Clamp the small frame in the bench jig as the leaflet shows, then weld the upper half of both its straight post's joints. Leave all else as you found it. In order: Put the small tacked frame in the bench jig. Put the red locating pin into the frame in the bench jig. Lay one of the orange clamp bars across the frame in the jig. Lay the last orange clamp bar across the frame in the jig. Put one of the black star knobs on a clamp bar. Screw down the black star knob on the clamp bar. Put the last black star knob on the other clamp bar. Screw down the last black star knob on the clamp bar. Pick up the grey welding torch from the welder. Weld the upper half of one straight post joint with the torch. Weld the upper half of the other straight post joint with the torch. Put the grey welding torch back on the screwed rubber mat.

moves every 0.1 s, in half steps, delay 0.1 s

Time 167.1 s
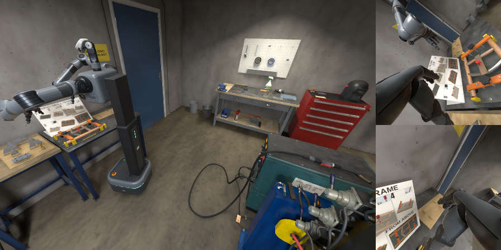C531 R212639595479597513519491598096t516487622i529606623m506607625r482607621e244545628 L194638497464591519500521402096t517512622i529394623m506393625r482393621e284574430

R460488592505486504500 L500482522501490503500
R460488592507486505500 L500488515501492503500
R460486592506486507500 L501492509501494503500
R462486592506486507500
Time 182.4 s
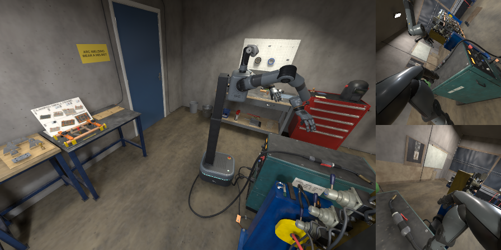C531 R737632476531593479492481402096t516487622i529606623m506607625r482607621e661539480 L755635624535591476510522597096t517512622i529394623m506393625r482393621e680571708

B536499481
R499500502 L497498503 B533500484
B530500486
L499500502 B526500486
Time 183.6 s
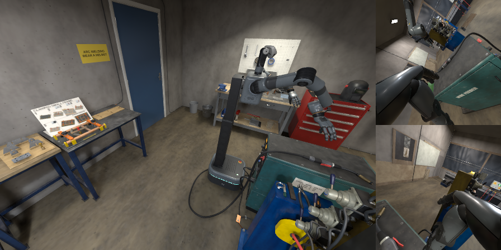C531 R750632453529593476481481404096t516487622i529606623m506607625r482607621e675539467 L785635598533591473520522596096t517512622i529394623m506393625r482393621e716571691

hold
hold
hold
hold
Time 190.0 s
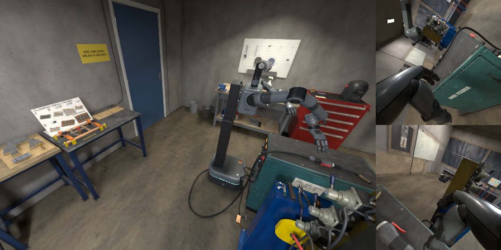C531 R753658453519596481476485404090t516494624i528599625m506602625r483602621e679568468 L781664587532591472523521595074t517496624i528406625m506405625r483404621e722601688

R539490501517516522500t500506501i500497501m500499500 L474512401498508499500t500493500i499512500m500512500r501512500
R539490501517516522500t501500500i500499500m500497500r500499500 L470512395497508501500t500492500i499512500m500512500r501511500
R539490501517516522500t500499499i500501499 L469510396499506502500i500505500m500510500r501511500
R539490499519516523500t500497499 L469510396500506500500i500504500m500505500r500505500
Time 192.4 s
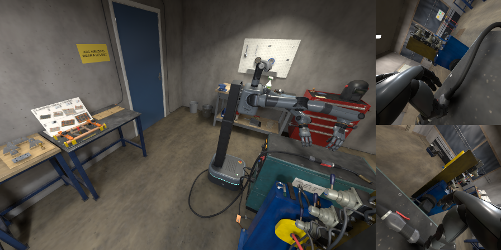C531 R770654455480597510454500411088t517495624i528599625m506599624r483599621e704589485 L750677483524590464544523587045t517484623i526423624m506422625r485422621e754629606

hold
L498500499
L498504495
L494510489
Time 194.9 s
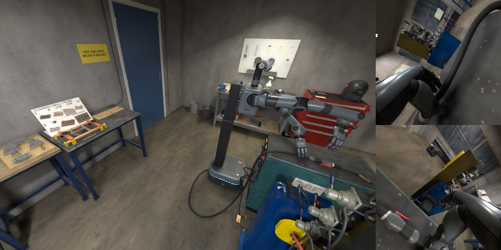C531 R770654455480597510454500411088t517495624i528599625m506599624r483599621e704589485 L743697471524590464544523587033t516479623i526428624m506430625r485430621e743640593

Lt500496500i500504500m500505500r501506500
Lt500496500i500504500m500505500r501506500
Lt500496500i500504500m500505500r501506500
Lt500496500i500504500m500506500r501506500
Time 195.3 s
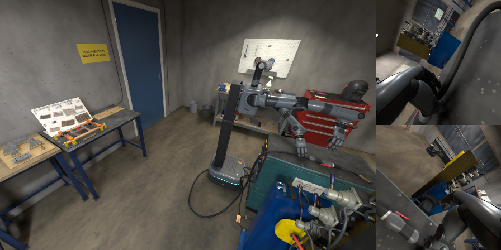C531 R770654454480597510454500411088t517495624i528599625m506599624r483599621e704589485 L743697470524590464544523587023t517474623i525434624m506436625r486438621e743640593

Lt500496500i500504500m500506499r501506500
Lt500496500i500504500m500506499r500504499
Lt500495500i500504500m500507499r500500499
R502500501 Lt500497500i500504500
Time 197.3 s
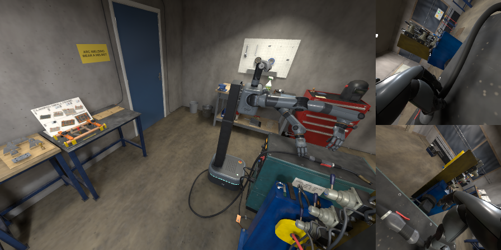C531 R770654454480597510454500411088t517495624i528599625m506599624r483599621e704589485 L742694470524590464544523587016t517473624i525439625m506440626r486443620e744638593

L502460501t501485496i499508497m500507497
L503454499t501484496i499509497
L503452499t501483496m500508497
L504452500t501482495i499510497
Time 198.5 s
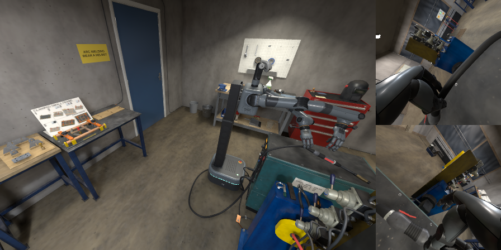C531 R770654454480597510454500411088t517495624i528599625m506599624r483599621e704589485 L743673470524590464544523587015t517472625i525440625m506441626r487443620e751626594

Lm500510495r500501500
Lt502472490i499515495r500501500
Lt502471490m500511495r500502500
Lt503470489i499516494
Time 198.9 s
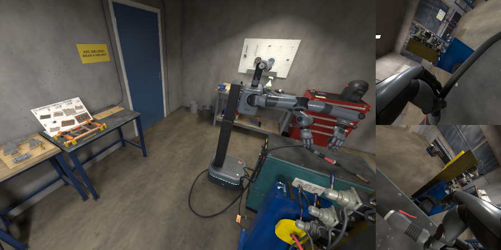C531 R770654454480597510454500411088t517495624i528599625m506599624r483599621e704589485 L743673470523590464544523587015t517472625i525440625m506441626r487445620e751626594

L499494502t503468488i499517493m500512494r500502499
L498494504t503467488i499518493r500502499
Lt503466487
Lt503465487i498519493m500513494
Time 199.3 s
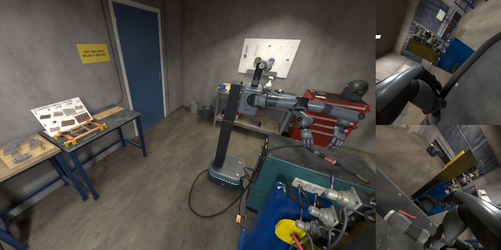C531 R770654454480597510454500411088t517495624i528599625m506599624r483599621e704589485 L743673471524590464544523587014t517471625i525440625m506441627r487447619e751626595

L499494502t503464485i498520492
Lt504463485i498521492m500514493
Lt504462484i498522491m500515493r500501500
R499504502
R496512505501500503500 Lt504460482i498523490m500516492
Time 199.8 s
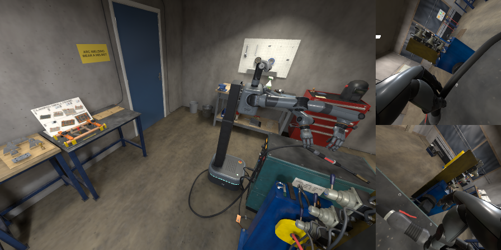C531 R770655454480597510454500411088t517495624i528599625m506599624r483599621e704589485 L743673471523590464544523587014t517471625i525440626m506442627r487448619e751626595

R492528508 Lt504459482i498524490r500501500
R490542509502500505500 Lt505458481m500516492
R487550510503500508500 Lt505457480i498525489m500517491r500501500
R487556512503500508500 Lt505456479i498526488r500502500
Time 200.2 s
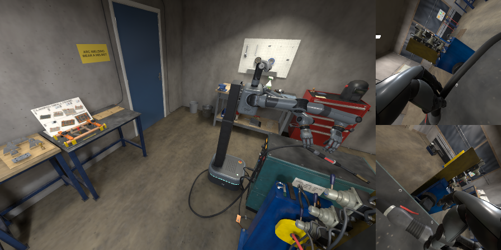C531 R768663456476596512454500411088t517495624i528599625m506599624r483599621e705594486 L743673471523590464544523587013t517471625i525441626m506442627r487449619e751626595

R486558514504500506500 Lt505455478m500518491
R486558514504500506500 Lt505454478i498527488r500502499
R487550512 Lt506453477r500502499
R487546510501500503500 Lt506452476i498528487m500519490
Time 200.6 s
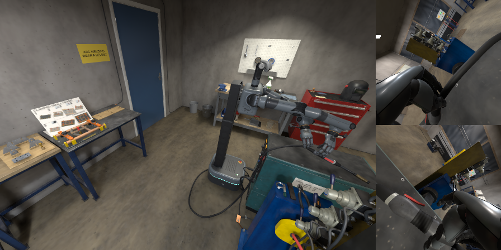C531 R765676459472595515454500411088t517495624i528599625m506599624r483599621e706601486 L743673471523590464544523587013t517471625i525441626m506442628r487451619e751626595

R489540506 Lt506451475i498529486
R489536506 Lm500520489
R489536506
R487536505
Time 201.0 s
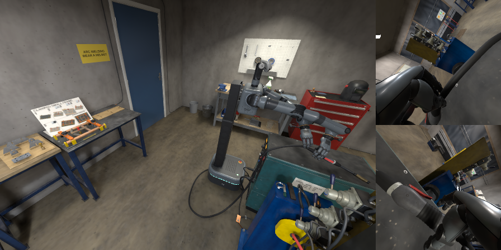C531 R762684460471595515454500411088t517495624i528599625m506599624r483599621e706605486 L743673471523590464544523587013t517471625i525441626m506442628r487452618e751626595

R489532506
R489530506
R491524505
R495514502
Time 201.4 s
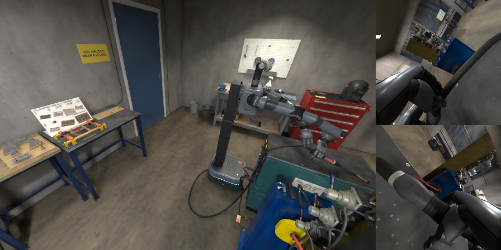C531 R760691461471595515454500411088t517495624i528599625m506599624r483599621e705607485 L743673471523590464544523587013t517471625i525441626m506442628r487452618e751626595

R499506502
R499502502
hold
Rt500504500i500496500m500496500r500496500
Rt500505500i500495500m500495500r500495500
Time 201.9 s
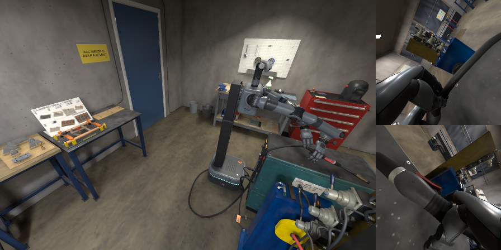C531 R760692461471595515454500411087t517495624i528599625m506599624r483599621e705608485 L743673471523590464544523587013t517471625i525441626m506442628r487452618e751626595

Rt500505500m500495500r500495500
Rt500505500i500496500m500495500r500495500
Rt500505500i500496500m500495500r500495500
Rt500505500i500496500m500495500r500495500
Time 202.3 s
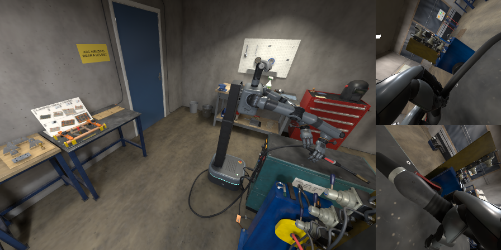C531 R760692461471595515454500411074t517502624i528592625m506592624r483592621e705608485 L743673471523590464544523587013t517471625i525441626m506442628r487452618e751626595

Rt500505500i500496500m500495500r500495500
Rt500505500i500496500m500495500r500495500
Rt500504500i500496500m500495500r500495500
Rt500504500i500496500m500495500r500495500
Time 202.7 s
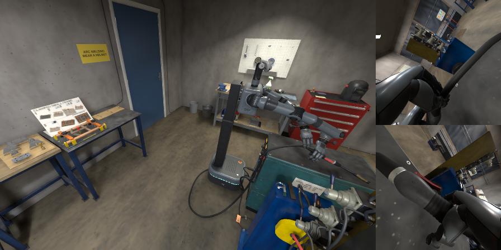C531 R760692461471595515454500411062t517508624i527587625m506586624r484586621e705608485 L743673471523590464544523587013t517471625i525441626m506442628r487452618e751626595

Rt500504500i500496500m500495500r500495500
Rt500504500i500495500m500495500r500495500
Rt500504500i500495500m500495500r500495500
Rt500504500i500495500m500495500r500495500
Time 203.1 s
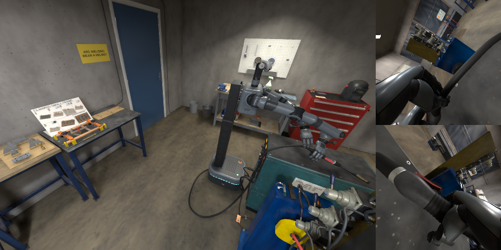C531 R760692461471595515454500411052t517512624i527582625m506580624r484580621e705608485 L743673471523590464544523587013t517471625i525441626m506442628r487452618e751626595

Rt500504500i500495500m500495500r500495500
Rt500504500i500495500m500495500r500495500
Rt500504500i500495500m500495500r500495500
Rt500504500i499495500m500495500r500495500
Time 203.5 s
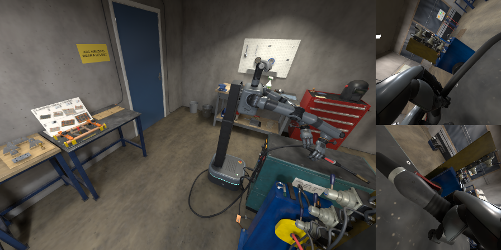C531 R760692461471595515454500411041t517517624i526575625m506573624r485574621e705608485 L743673471523590464544523587013t517471625i525441626m506442628r487452618e751626595

Rt500504500i499495500m500495500r500495500
Rt500504500i499494500m500495500r500495500
Rt500504500i499494500m500495500r500495500
Rt499500500i499494500m500495500r500495500
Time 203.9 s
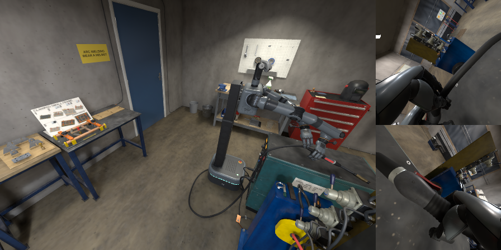C531 R760692461471595515454500411030t517521624i525569625m506567624r486567621e705608485 L743673471523590464544523587013t517471625i525441626m506442628r487452618e751626595

Ri499494500m500495500r500495500
Ri499494500m500495500r500495500
Rt500499500i499494500m500495500r500495500
Ri499494500m500495500r500495500
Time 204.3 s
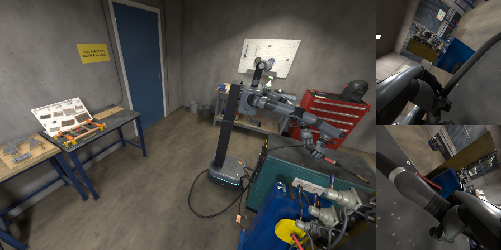C531 R760692461471595515454500411023t517521624i525561625m506561625r486561621e705608486 L743673471523590464544523587013t517470625i525441626m506442628r487452618e751626595

Ri499494500m500495500r500495500
Ri499493500m500495500r500495500
Rm500495500r500495500
Rt501510499i500495498m500498499r500496500
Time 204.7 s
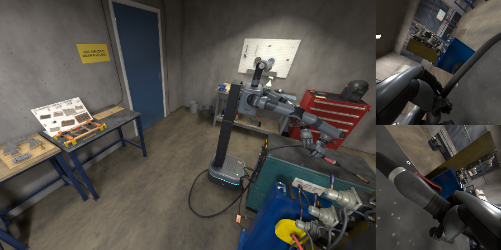C531 R760692461471595515454500411017t517520624i524554626m506554625r487555621e705608485 L743673471523590464544523587013t517471625i525441626m506442628r487452618e751626595

Rt502525494i499488494m500496497r501494500
Rt504538487i498481490m500492495
Rt504535484i498481489m500491495
Rt503527488m500494497
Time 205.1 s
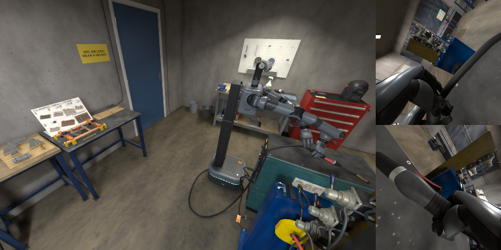C531 R760692462471595515454500411000t517537620i524547622m506547621r487549621e705608486 L743673471523590464544523587013t517470625i525441626m506442628r487452618e751626594

Rt504526488i498479489m500495498r500499500
Rt504526488 Li498530486
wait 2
L501502503t505453477i498528487m500519490r500499501
Lt503470489i499514494m500507495r499490502
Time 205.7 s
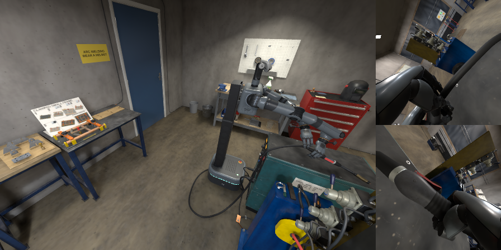C531 R760692461471595515453499412000t517538620i524547623m506544620r487548621e705608486 L743673470523590464544523587013t517470625i525441626m506442628r487452619e751626594

L501500503t500499498i501492499m500487499r498477503
Lt500515499i502482499m500479498r498475502
Lt499518498i502481498m500480497
Ri498480490m500496498 Li501486499m500488498r499489499
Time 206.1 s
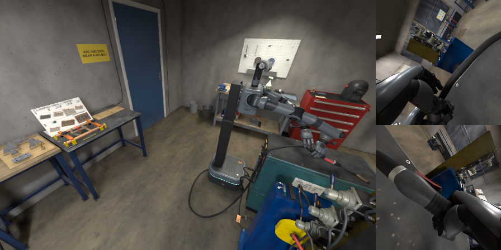C531 R759693461471595515453500412000t517538620i524547623m506544620r487548621e705609486 L743672470524590464544523587040t517481624i526425625m506424625r485426622e751626594

Lt500506499i500495499m500496499r499494499
Lt500501500
Li500501500r500498500
hold
Rt503525489i498477488
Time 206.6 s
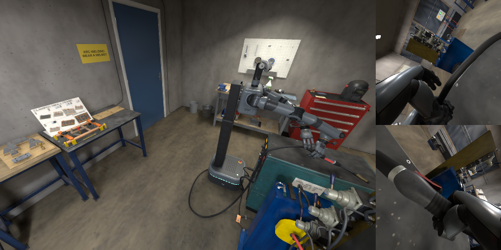C531 R760693461471595515453500412000t517538620i524549624m506544620r487548621e705608486 L743673471524590464544523587051t517487623i527420624m506420624r484420621e751626595

hold
hold
hold
L502490510
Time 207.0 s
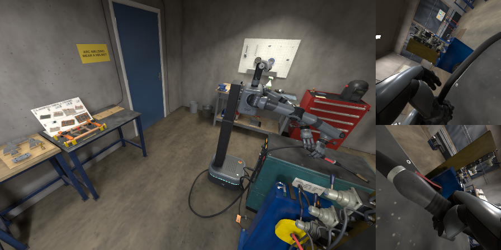C531 R760693461471595515453500412000t516538620i524548624m506544620r487548621e705608486 L743673471524590464544523587050t517487623i527420624m506420624r484420621e751626595

L509478521t500503500i500497500m500497500r500497500
L517460537t500508500i501491500m500492500r499492500
L524446553t500513500i501486500m500487500r499487500
R501492503 L532440565t500517500i501484500m500484500r499484500
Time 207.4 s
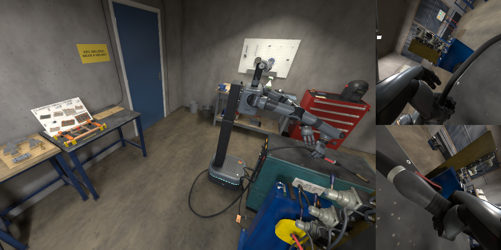C531 R760693461471595515453500412000t516538620i524548624m506544620r487548621e705608486 L746665478524590464544523587066t517494623i527411624m506412624r484412621e756622602

R501488503 L536440575t500517499i501487501m500483500r499484500
R499476502 L539446583t500513498i501491500m500487500r499487500
R500462500 L540450586i501493499m500492500
R500446500 L542454587
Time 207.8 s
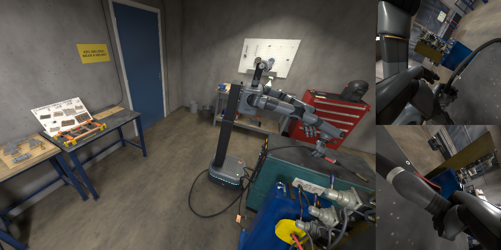C531 R760689461471595515454500411000t516538619i524548624m506544620r487548621e704605484 L755653495524590464544523587096t517512622i529396624m506394625r482394621e760618620

R502430501 L540454586
R500426500501502498500 L537458584499502497500
R499430502503502497500 L533464578498506495500
R496440509509504495500 L525474566496512490500
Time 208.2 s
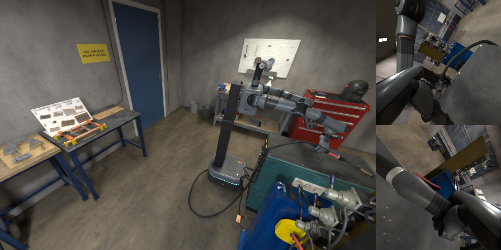C531 R760676462472595517453502412000t516538619i524548624m506544620r487548621e702596481 L764644513525589462547523585096t516513622i529395624m506393625r482393621e759616637

R495446513514506493500 L516482554493518484500
R491454516519508491500 L509490547491520479500
R489460521524510488500t504525490i498477487 L506494544490522476500
R488464523525510487500e464472468 L504496543488524476500
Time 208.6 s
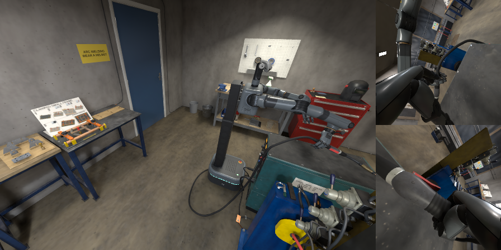C531 R758667466480593532449518416000t516538620i524547623m506544620r487548621e696590474 L767641523532582452562520576096t517513622i529395624m506393625r482393621e755619648

R488464523525512487500 L504496543488524476500
R487462525527512487500 L507496542490524476500
R487462525527510487500 L505496541490524476500
R488464523527510487500 L505496541488524476500
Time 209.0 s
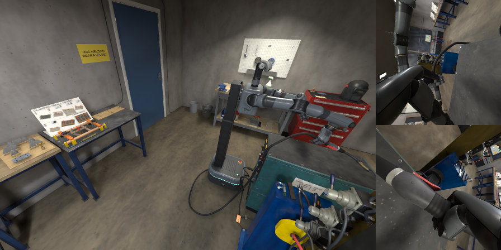C531 R756660472492586551446539425000t516538620i523546623m506544620r487548621e687586467 L769640532535571439578514561096t517513622i529395624m506393625r482393621e750624656

R488464523527510487500 L505496541488524476500
R487464525525512487500 L505496541488524476500
R487466525525512487500 L507496542488524476500
R487466525525510487500 L507496542488524476500
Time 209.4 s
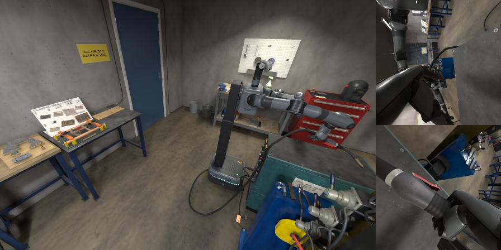C531 R754654478504574567445558440000t516538620i523547623m506544620r487548621e678586461 L770639540535558426590503544096t517513622i529395624m506393625r482393621e745628662

R487466525525510487500 L505496541488524476500
R487468525525510487500 L505496541489524474500
R487466525525510487500 L507496540491524475500
R487466525525510487500 L507494540490524476500
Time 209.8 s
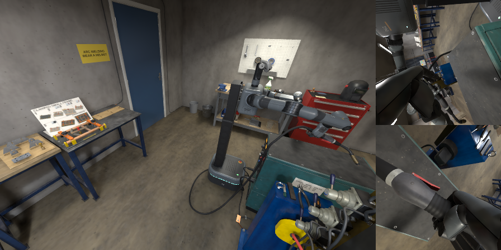C531 R752647484516558580448574457000t516538620i523547623m506544620r487548621e669587457 L772638548529545415596489527096t517513622i529395624m506393625r482393621e740630667

R487468525524510488500 L507494540488524476500
R487470525524510488500 L507496540488524476500
R487468525524510488500 L507496540488524476500
R487468525524510488500 L507496540488524476500
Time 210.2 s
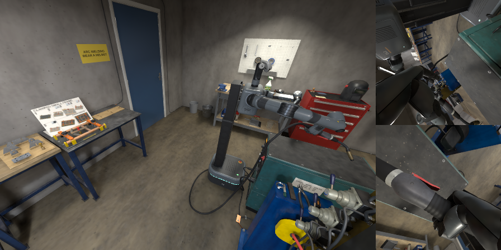C531 R750641489527538588453585478000t516538620i523547623m506544620r487548621e660588454 L773636557520532407596473511096t517513622i529395624m506393625r482393621e737632669

R489470528525512487500 L509496541490524476500
R489470528525512487500e457498493 L509494541490522476500
R487470527522510488500 L507494540488524476500
R487470527522510488500 L507494540488524476500
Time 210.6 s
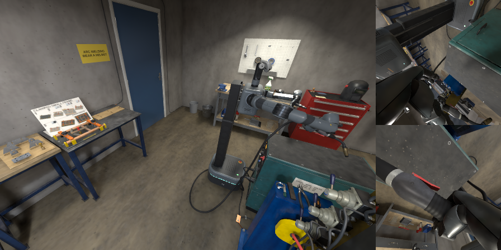C531 R748634495537516591461592499000t516538620i523547623m506544620r487548621e651589452 L775635565507521402590456497096t517513622i529395624m506393625r482393621e736632671

R489472528524510488500 L508496538488524476500
R489470528524510488500 L508494538488524476500
R489470528522510488500t505524490i498477487 L508494538488524476500
R488470530522510488500 L508494538490524476500
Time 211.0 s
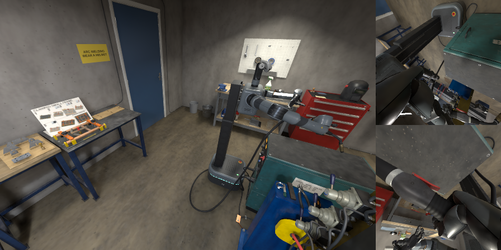C531 R746627501545494589471593521000t516538620i523547623m506544620r487548621e643590452 L777634574491511401578439486096t517513622i529395624m506393625r482393621e735631672

R488472530524510488500 L508494538490524476500
R489472528522510488500 L509494536488524476500
R489474526520508489500 L509494536488524476500
R493478523516506492500 L508494538488524476500
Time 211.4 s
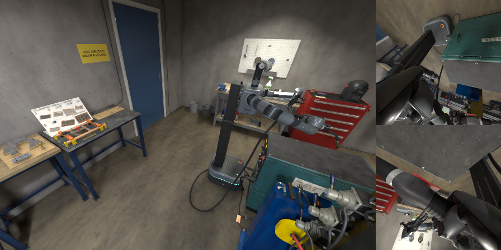C531 R744621507549473583482590540000t516538620i523547623m506544620r487548621e637591452 L779632582474506403562425479096t517513622i529395624m506393625r482393621e736630672

R495484517510506496500 L508492538488522476500
L509492536488522476500e504480506
R497494503 L509494536488524476500e504468510
L508494534489522478500e504466510
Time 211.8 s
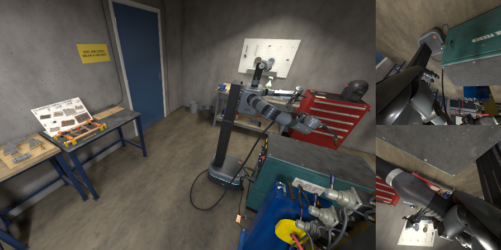C531 R744619509551467580485588546000t516538620i523547623m506544620r487548621e635592452 L780631590458503409543413477096t517513622i529395624m506393625r482393621e737626673

L507494531491520481500e502468510
L503494523493514484500e501474509
L503496514498508490500e500484504
R499496502498500499500 L500498506e502492501
